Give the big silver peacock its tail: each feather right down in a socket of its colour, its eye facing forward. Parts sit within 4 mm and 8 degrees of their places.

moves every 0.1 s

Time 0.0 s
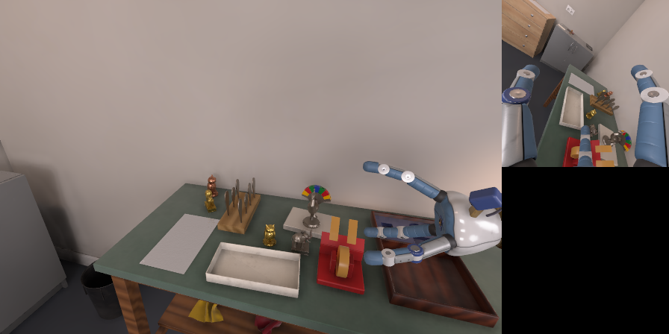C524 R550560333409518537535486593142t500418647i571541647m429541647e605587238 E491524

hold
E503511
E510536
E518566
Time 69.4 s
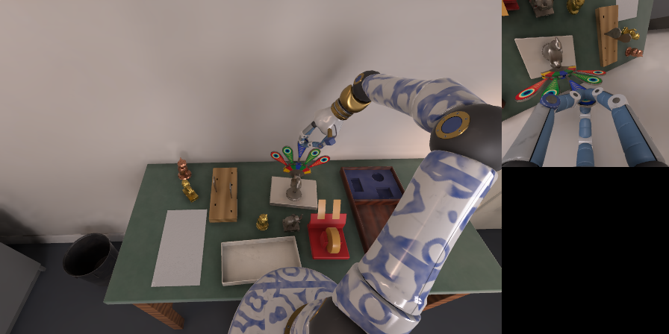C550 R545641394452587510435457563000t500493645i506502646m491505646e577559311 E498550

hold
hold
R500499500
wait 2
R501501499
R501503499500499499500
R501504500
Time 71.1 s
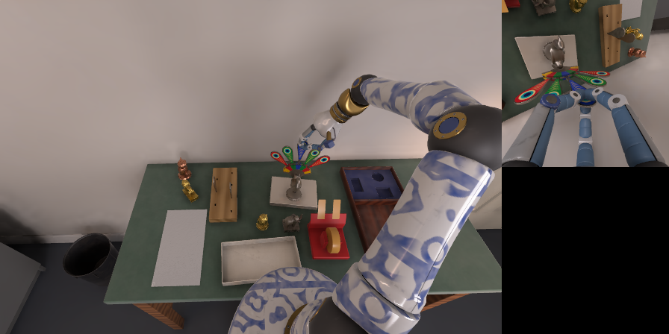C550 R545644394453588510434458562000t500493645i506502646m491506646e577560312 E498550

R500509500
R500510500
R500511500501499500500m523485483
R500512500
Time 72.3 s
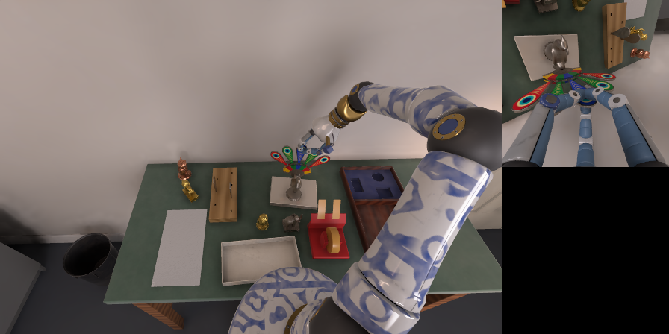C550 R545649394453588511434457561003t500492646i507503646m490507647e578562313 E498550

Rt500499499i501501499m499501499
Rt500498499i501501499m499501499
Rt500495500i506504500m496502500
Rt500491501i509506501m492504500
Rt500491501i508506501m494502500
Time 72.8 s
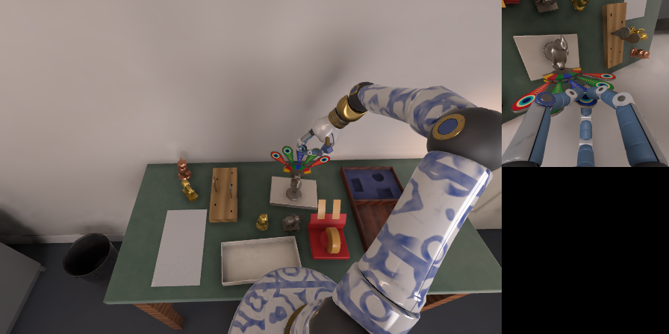C550 R545649394453588511434457561013t500486646i512506646m486510646e578562313 E498550

Rt500494501m497500500
R500499500
hold
hold
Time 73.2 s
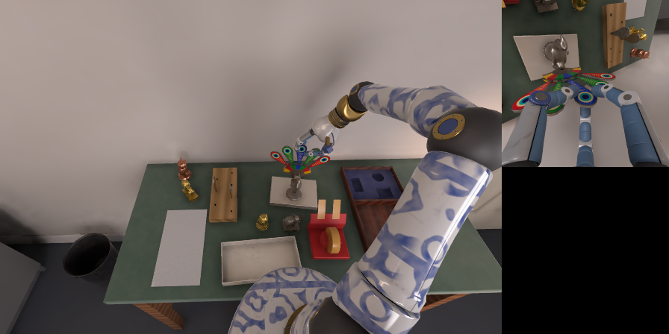C550 R545649394453588511434457561023t500480647i517510646m483510646e578562313 E498550

R500489499
R499477497500501500500
R498471485501505499500
R495472472503511498500
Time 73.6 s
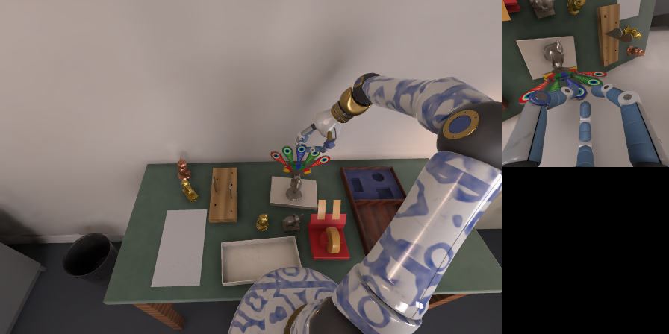C550 R544639390455588515437457564023t500480647i517510646m483510646e576556307 E498550

R486484462504519498500
R476500459503526499500
R464513472502529502500
R454518488500529504500
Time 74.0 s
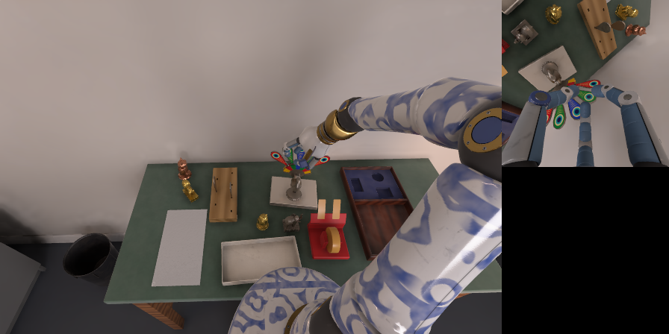C550 R535639378463587533461453579023t500480647i517510646m483510646e564540290 E498550

R450519501496527505500
R450518508493524506500
R452517511487522503500e465506529
R455516512482520500500e460511534
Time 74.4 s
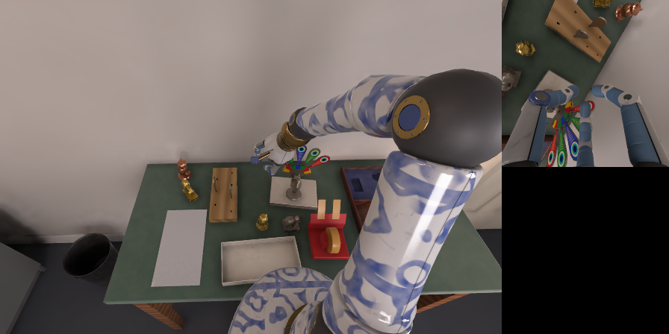C550 R511648380472590533500465594023t500480647i517510646m483510646e549540297 E498550

R456515513477519497500e457517538
R457515512474519494500e457526542
R459514511472518491500
R461514511472517489500
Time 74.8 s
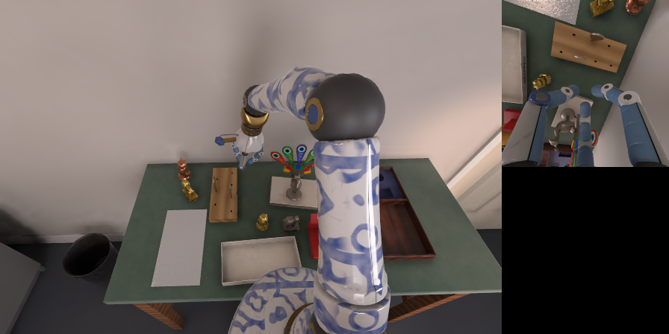C550 R496654384485599506522497597023t500480647i517510646m483510646e531551315 E498550

R464518509473516488500
R467523506475515488500
R475526501482511490500
R486526497490507494500
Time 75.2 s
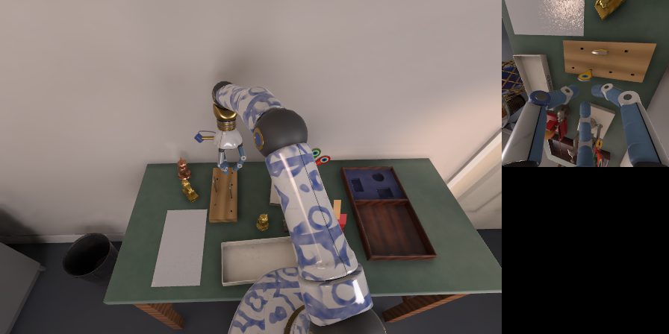C550 R482664385501596471545525585023t500480647i517510646m483510646e515577332 E498550

R495517496
hold
hold
R501510497500500500500
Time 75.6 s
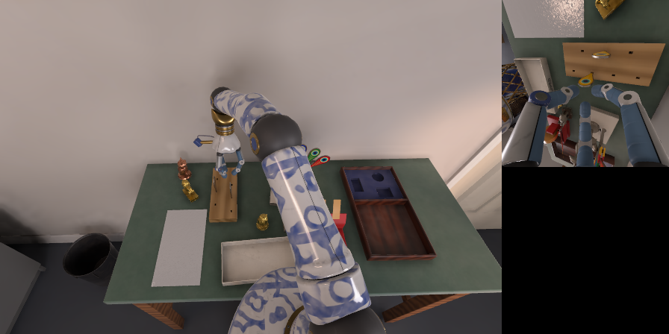C550 R481667385501595470547526584023t500480647i517510646m483510646e513582334 E498550

R502521494500501500500
R501525492
R501524491
R500521492
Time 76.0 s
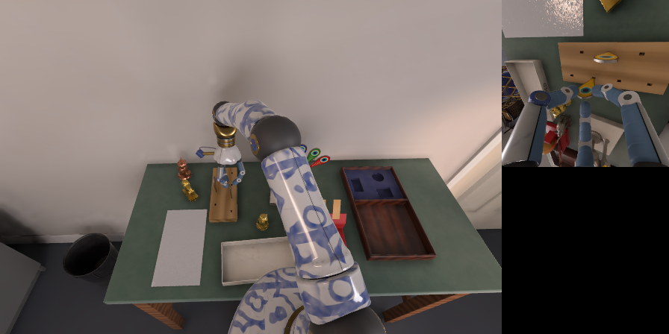C550 R482679381501595469548526584023t500480647i517510646m483510646e513583335 E498550

R500516495t500503500i498499500m502499500
R500510497t500505500i496498500m504498500
R500506498t500505500
Rt500505500i496498500m504498500
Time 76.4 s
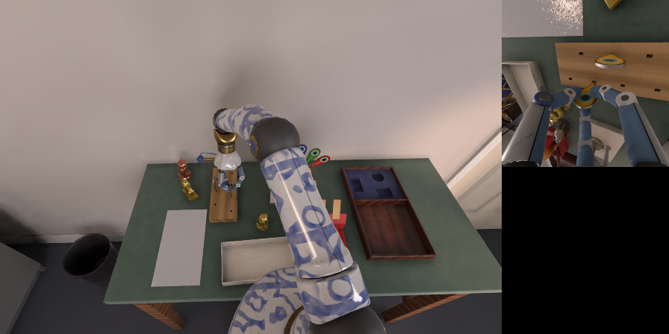C550 R482683380501595470548526584015t500485647i514508647m486508646e512584335 E498550

Rt500505500i496498500m504498500
Rt500505500i496497500m504498500
Rt500505500i496497500m504497500
Rt500505500i496497500m504497500
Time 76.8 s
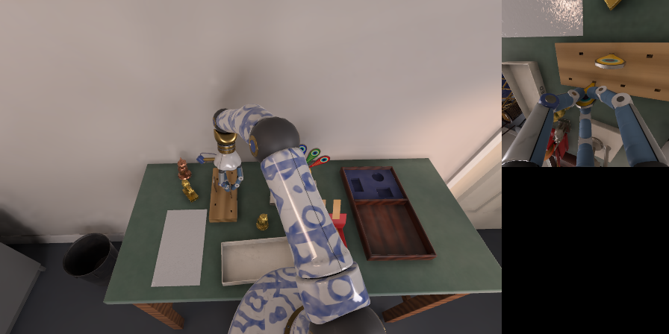C550 R482683380501595470548526584007t500490647i510506647m489506647e512584335 E498550

R501499500t500500499i495498500m500500499
R501494500t500499499i494498499m500500499
R500487500t500505498i495498497m506496497
R500480500t500512494i487493491m516491491
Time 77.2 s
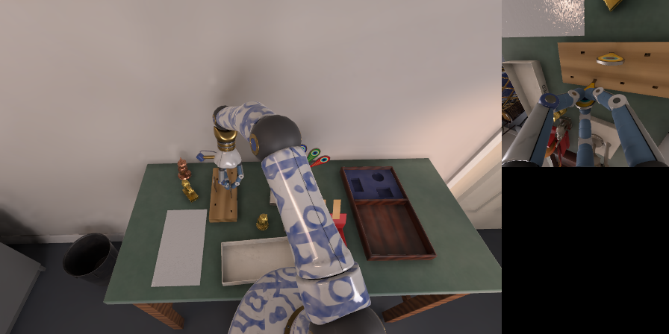C550 R482679380501595470548526584003t500492646i507503647m489506647e513582334 E498550

R500477500t500519490i480489484m524486484
R500479500t500519488i478488482m526485481
R500482499i478488483m525485482
R500489500t500518489
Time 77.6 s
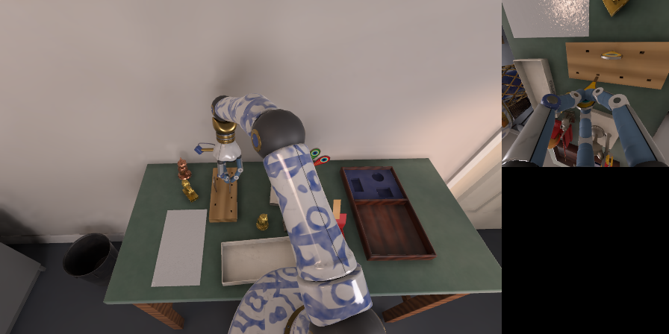C550 R482671380501595470548526584000t500494646i506503645m491506647e514578332 E498550

R500496500
hold
hold
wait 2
R502486497503499503500
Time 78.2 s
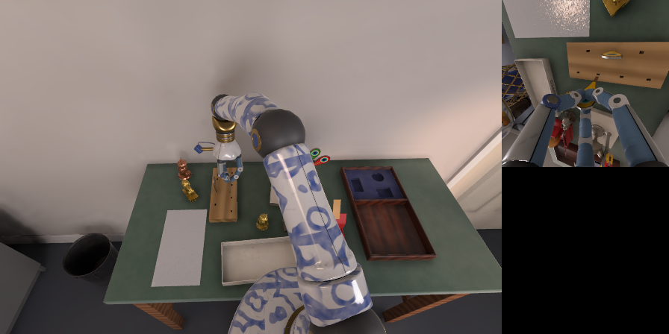C550 R482670380501595470548526584000t500494646i506503645m491506647e514577332 E498550

R505471494507497505500
R510459490511496508500
R515453489514494510500
R526455489518490512500
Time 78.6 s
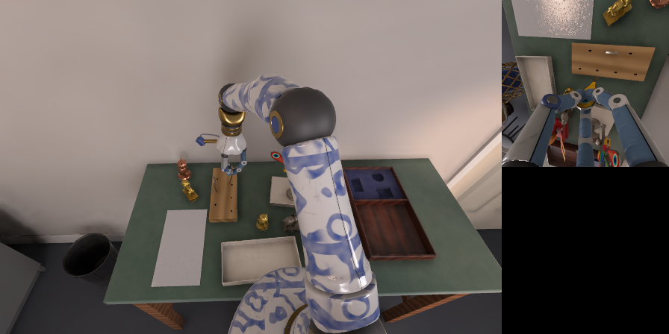C550 R486655377491598485540518590000t500494646i506503645m491506647e522558320 E498550

R538463489520487512500
R548477491521484510500
R553491494521483509500
R556501495520483507500
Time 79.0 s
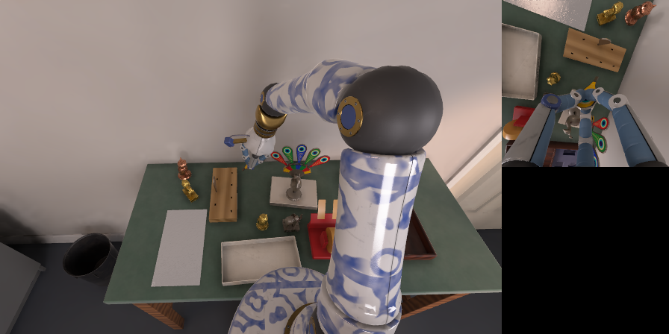C550 R505644374475596512517492598000t500494646i506503645m491506647e539541300 E498550

R557506496519483505500
R557507497517482503500
R558508498515482503500
R558508498513482503500
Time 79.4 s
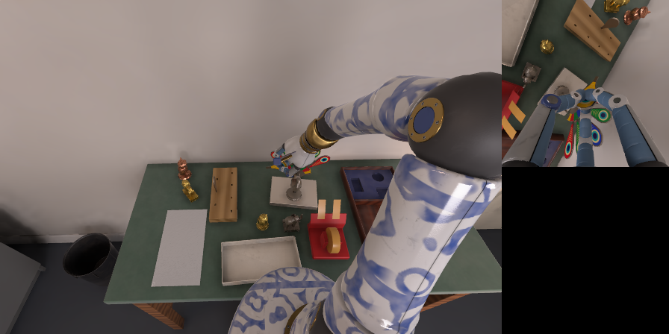C550 R526646373465590527496469595000t500494646i506503645m491506647e554539293 E498550

R558507498512482502500e548512495
R557507498510482502500e549517497
R557507499508482503500e546521500
R557507500507481503500e543525504
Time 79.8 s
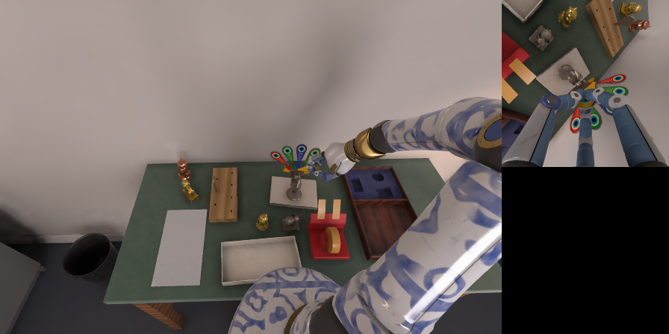C550 R550649372454583531473454585000t500494646i506503645m491506647e574546292 E498550

R557508500505480503500
R555509502505480504500
R551512507505482505500
R540518519505484506500
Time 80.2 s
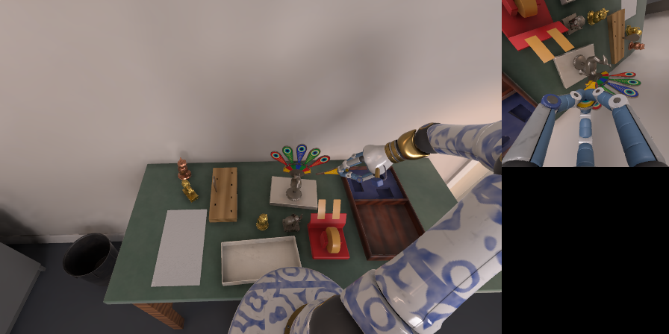C550 R577653373439577520452444567000t500494646i506503645m491506646e592561296 E498550

R526523530505487506500
R510525535504492506500
R497523534502495505500
R488518525
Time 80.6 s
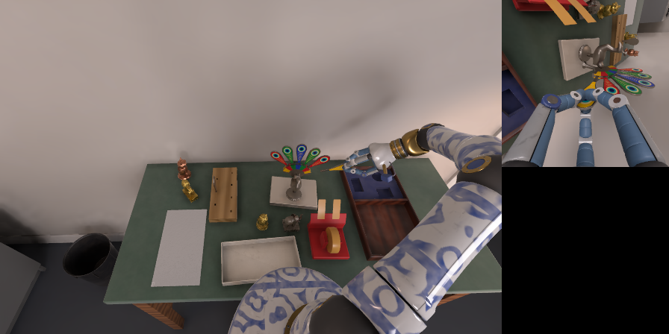C550 R583663386430570514448436557000t500494646i506503645m491506646e599584310 E498550

R484513515501500501500
R488505506
hold
hold
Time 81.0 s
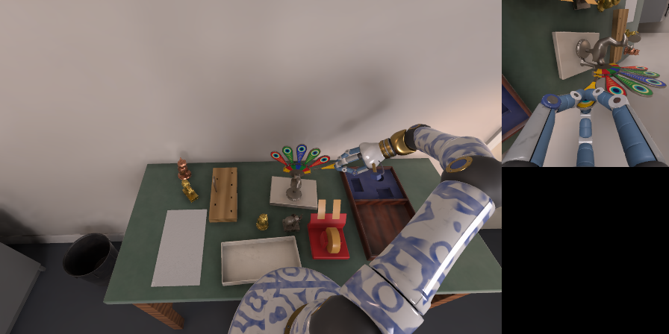C550 R578667390429569514448435556000t500494646i506503645m491506646e598587313 E498550

hold
R497501499
R494502498
R495502499500501501500
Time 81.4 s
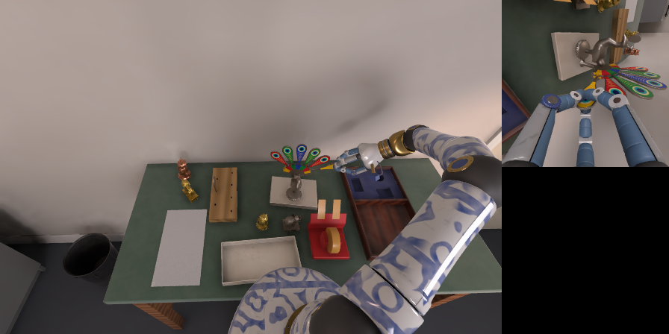C550 R577667390429569514448435556000t500494646i506503645m491506646e598586313 E498550

R496502501
R497503502
R496502502
R496502502
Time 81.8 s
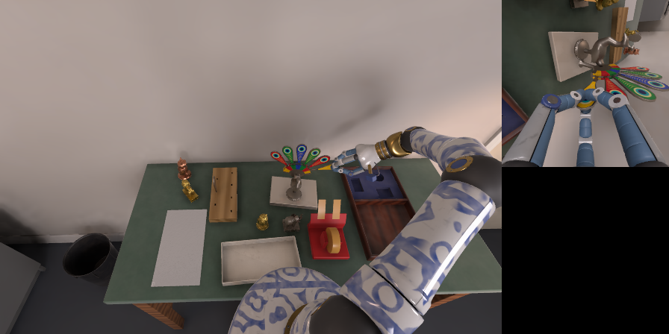C550 R576668390428568515450435557000t500494646i506503645m491506646e598587313 E498550

R495501501
hold
hold
hold
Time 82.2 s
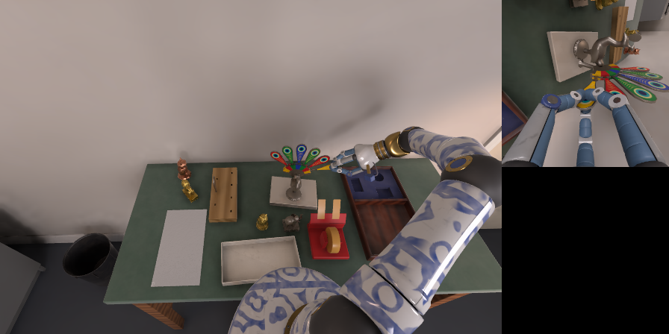C550 R575669391429568515449435557000t500494646i506503645m491506646e598587313 E498550

R495502501
R491503501
R489504501500501500500
R488504501
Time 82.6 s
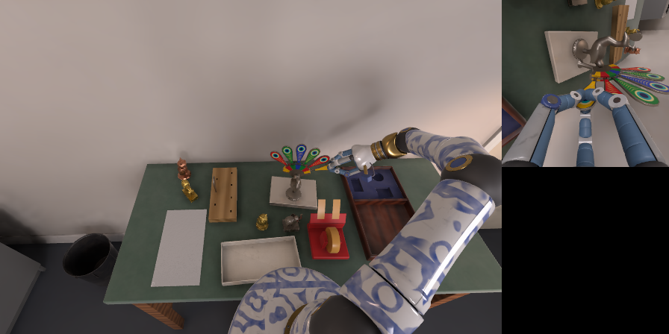C550 R573669391429568515450435557000t500494646i506502645m491505646e597586314 E498550

R488504501500501501500
R488505501
hold
hold
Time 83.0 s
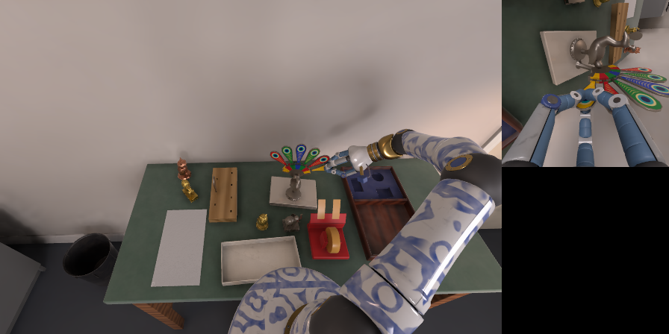C550 R570670391429568516451435557000t500494646i506502645m491505646e597586314 E498550

hold
hold
R496501500
hold
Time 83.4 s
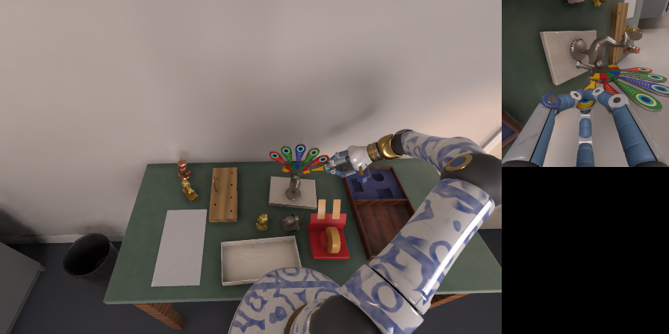C550 R570671391428568516451434557000t500494646i506502645m491505646e597586314 E498550

hold
R497501500
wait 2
R500500500t500512493i485492490m517490489
R502499500t500503499i496498498m504497498
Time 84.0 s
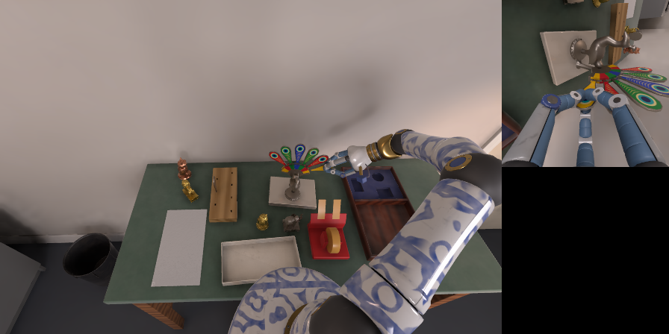C550 R570671391428568516451434557000t500494646i506503645m491506647e597586314 E498550

Rt500499500i501500500m499500500
Rt500499500i501501500m499500500
Rt500498499i501501499m499500499
Rt500498499i502501499m499501499
Rt500492500i506504500m495503499
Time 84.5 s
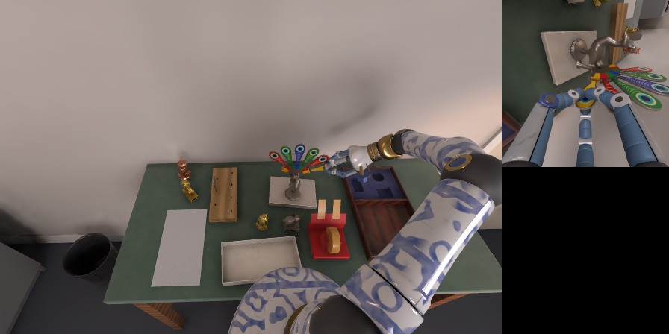C550 R570670391428568516451434557006t500491646i508504645m488507647e598586314 E498550

Rt500489501i509506501m492504500
Rt500491501m494503500
Rm498501500
hold
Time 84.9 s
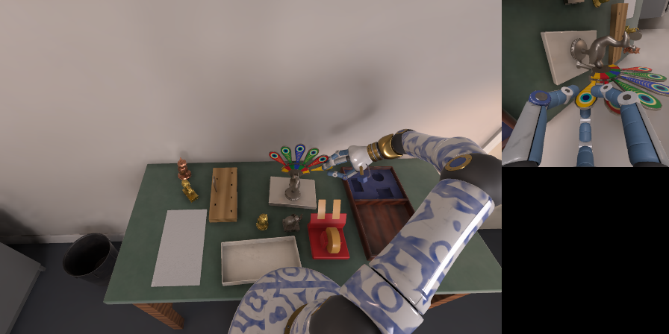C550 R570670391428568516451434557024t500480647i517509646m482511646e598586314 E498550

R501500499
hold
R500499500
hold
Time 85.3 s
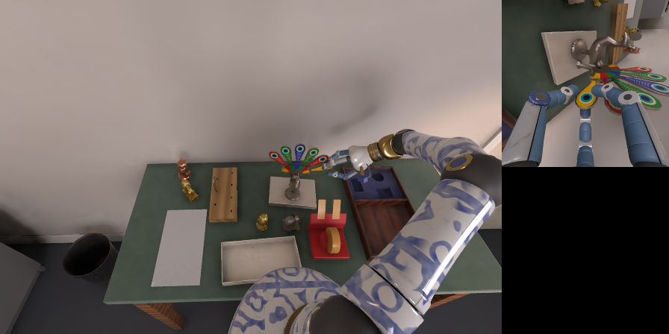C550 R570670391428568516451434557024t500480647i517510646m482510646e598586313 E498550

hold
R510496499
R521491498
R530486496
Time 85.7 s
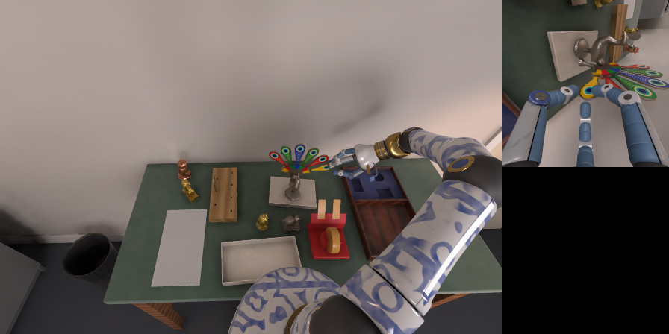C550 R575668391428568516451434557024t500480647i517510646m482510646e598586313 E498550

R535483494
R534479487500502499500
R528475479501505497500
R514472467501508496500
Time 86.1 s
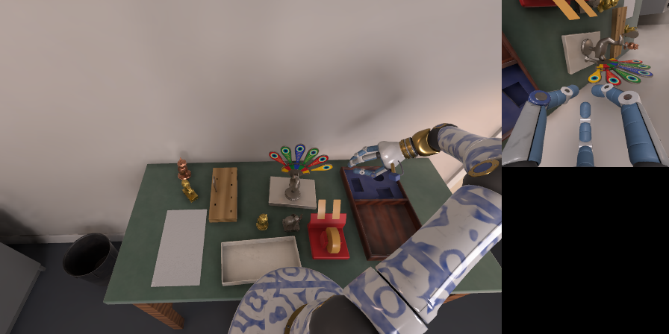C550 R589659385431569519452435559024t500480647i517510646m482510646e601582306 E498550

R499471459501510495500
R486472458500512494500
R475473462498513494500
R463477472496514496500
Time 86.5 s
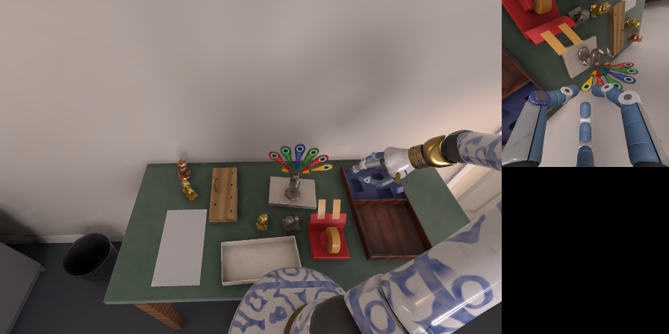C550 R585648369441575531458439567024t500480647i517510646m482510646e593557287 E498550

R454482483495515497500
R449488493494514498500
R447491500494513499500
R447492504495513499500
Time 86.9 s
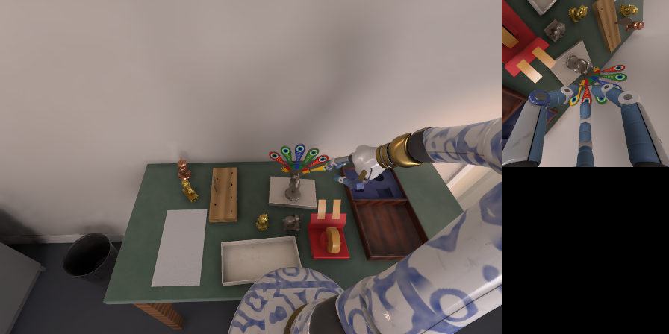C550 R561641365453580538474447580024t500480647i517510646m482510646e574542281 E498550

R447493505495513500500
R446494505495513500500
R447495505495513500500
R446496505496514499500
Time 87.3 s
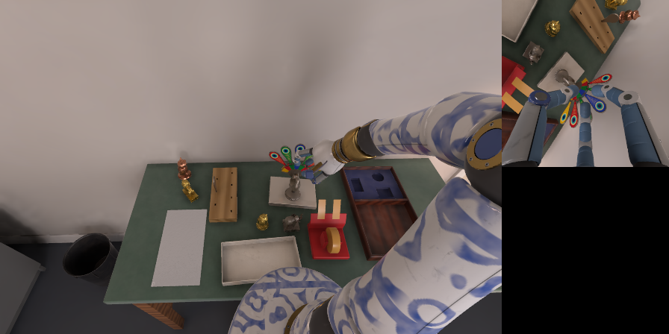C550 R538639367462583541490453588024t500480647i517510646m482510646e557535280 E498550

R446498505497514499500
R446500505497514500500
R448501505497514499500
R450502505498514499500
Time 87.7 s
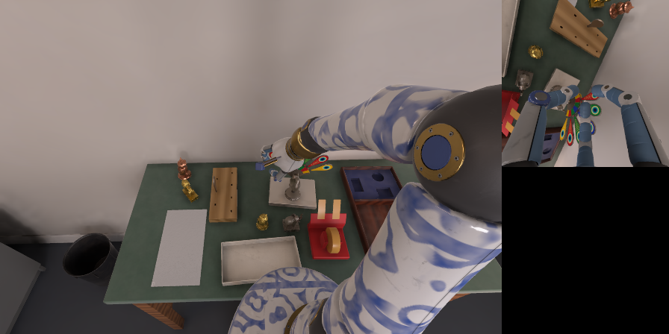C550 R515639369473586544508457590024t500480647i517510646m482510646e545534280 E498550

R451503504499513499500
R452504504499513500500e476502512
R452504504500513500500e473503513
R451506504500513499500e467506512
